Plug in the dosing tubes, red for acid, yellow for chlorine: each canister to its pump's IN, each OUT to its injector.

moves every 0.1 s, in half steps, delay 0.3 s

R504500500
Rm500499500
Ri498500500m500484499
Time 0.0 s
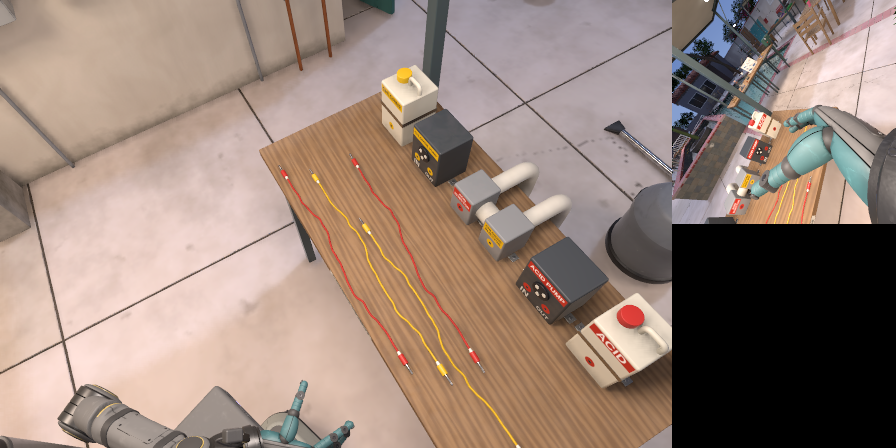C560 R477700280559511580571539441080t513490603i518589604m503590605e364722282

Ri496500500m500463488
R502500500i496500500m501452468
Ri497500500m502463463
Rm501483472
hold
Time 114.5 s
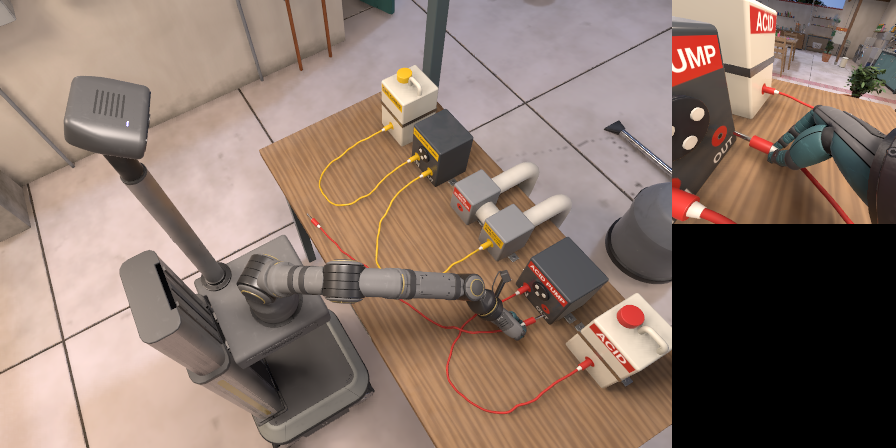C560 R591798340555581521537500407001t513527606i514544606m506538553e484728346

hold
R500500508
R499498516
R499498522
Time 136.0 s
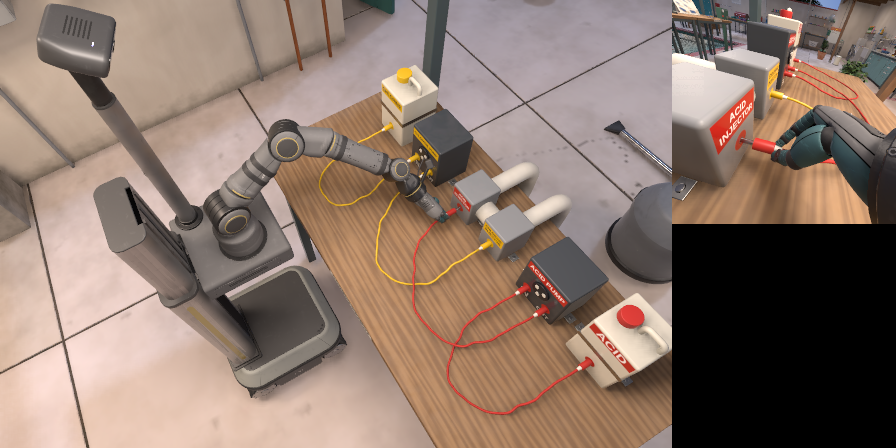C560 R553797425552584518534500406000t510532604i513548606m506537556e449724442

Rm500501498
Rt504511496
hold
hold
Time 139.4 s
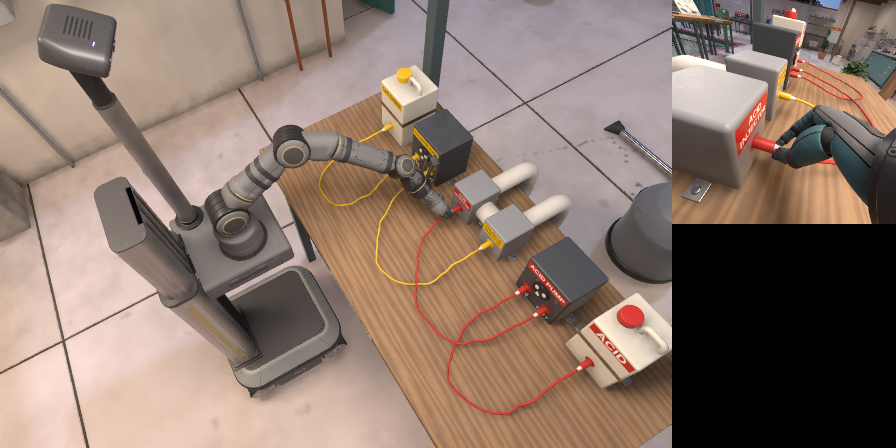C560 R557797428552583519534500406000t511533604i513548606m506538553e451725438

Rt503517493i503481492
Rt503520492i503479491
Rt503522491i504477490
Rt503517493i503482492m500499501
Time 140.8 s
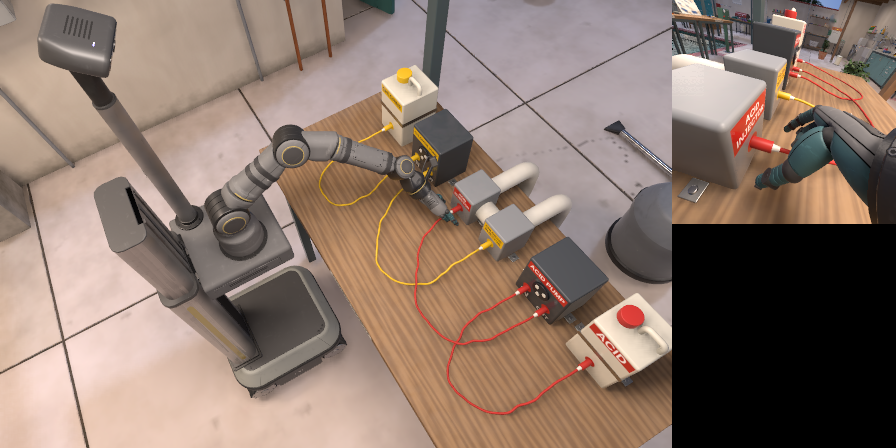C560 R557798427552583519534500406048t513498605i513581605m506536562e451724438

R480468491
R461446482
R441430473
R426424462
R416426454
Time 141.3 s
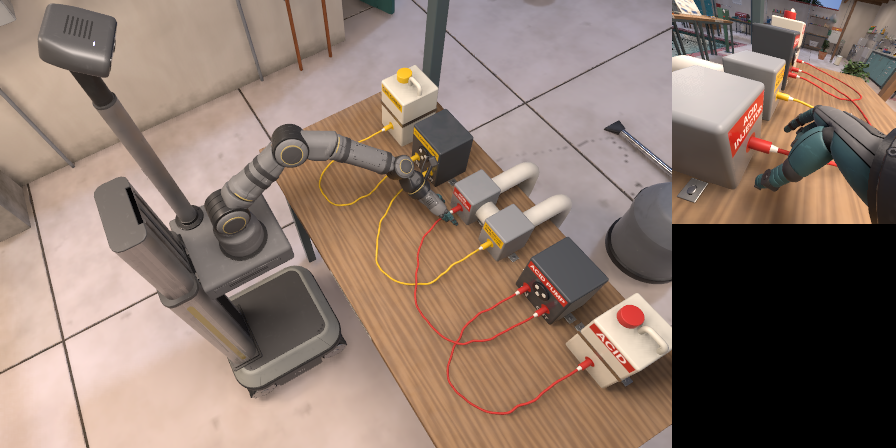C560 R556796427552583519534500406048t513498605i512581605m506536563e450723437

R412432450
R410438448
R418446452
R432456459
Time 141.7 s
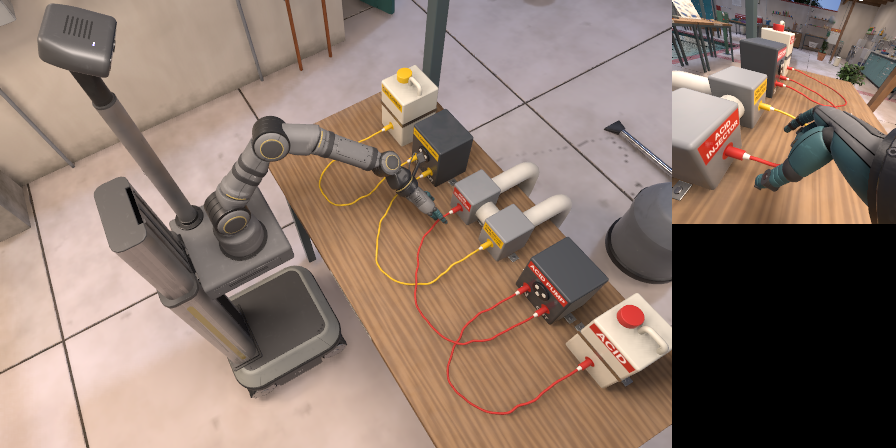C560 R545784422552583519534500406048t513498605i512581605m506536563e440711434

R453468472
R475482485
hold
hold
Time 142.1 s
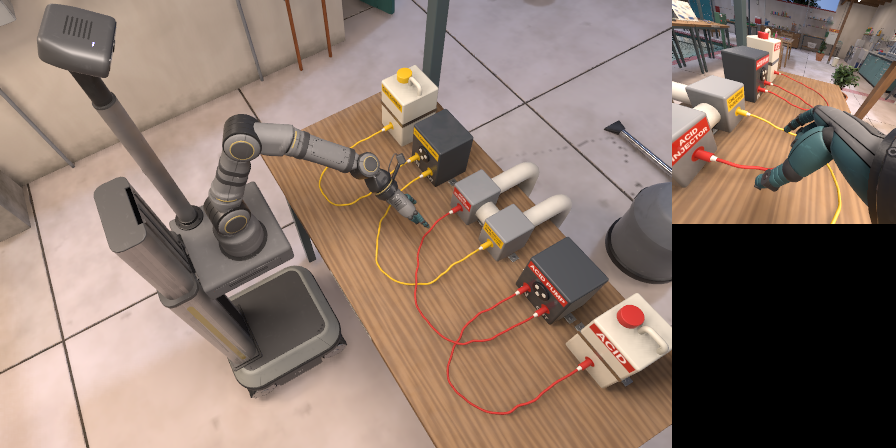C560 R531775414552583519534500406048t513498605i512581605m506536563e426701427

hold
hold
hold
hold
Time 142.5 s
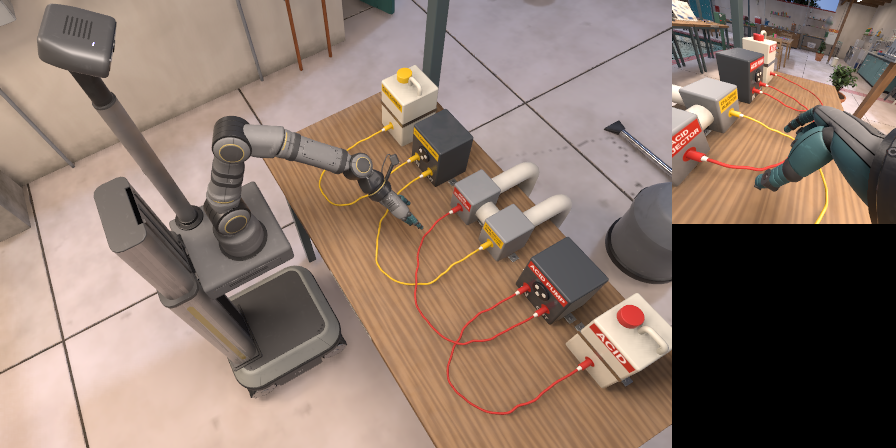C560 R528773412552583519534500406048t513498605i512581605m506536563e423700424

hold
hold
hold
hold
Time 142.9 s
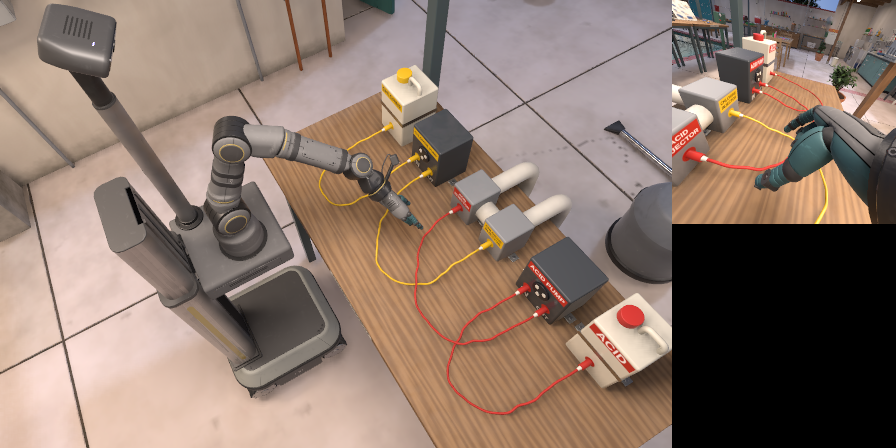C560 R528773412552583519534500406048t513498605i512581605m506536563e423700424

hold
hold
hold
hold
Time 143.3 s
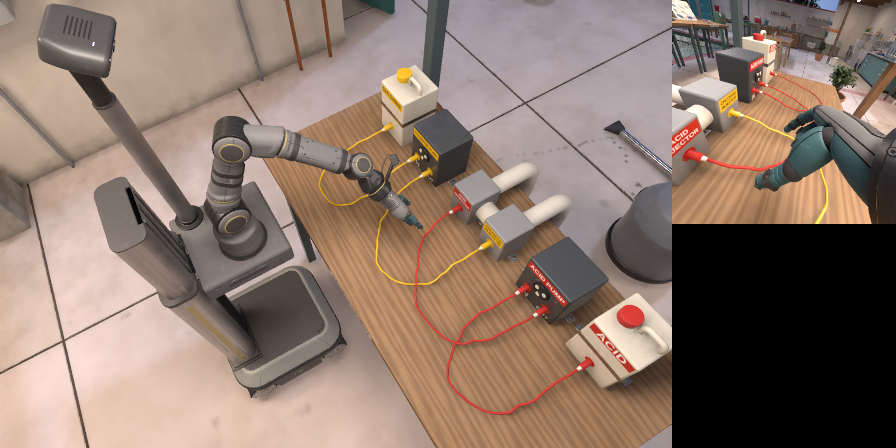C560 R528773412552583519534500406048t513498605i512581605m506536563e423700424

done
